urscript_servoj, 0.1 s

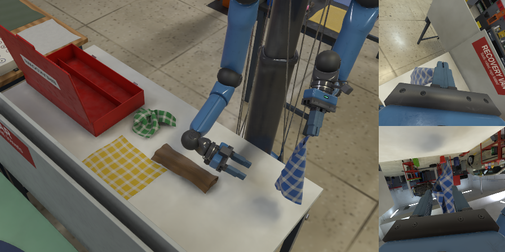R joints 29 2 80 74 -93 -98, 485 -194 154, 40 88 -26, -91 41 1, 49. L joints -34 18 129 -15 -93 -138, 548 -28 433, 78 -22 -58, 7 -90 44, 2. Torso joints 828. Base. Camera 1374 -416 1305, -69 1 -72, -1 100 3
servoj([0.5048, 0.0401, 1.3982, 1.2993, -1.6148, -1.7148]) # right
rq_move(123) # right
servoj([-0.5864, 0.3095, 2.2486, -0.2542, -1.6284, -2.4018]) # left
rq_move(248) # left
set_torso([0.828])
set_base([0.000, 0.000, 0.0000])

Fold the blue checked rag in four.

servoj([-0.5864, 0.3092, 2.2488, -0.2539, -1.6278, -2.4028]) # left
rq_move(255) # left
set_base([0.000, 0.000, -0.0002])
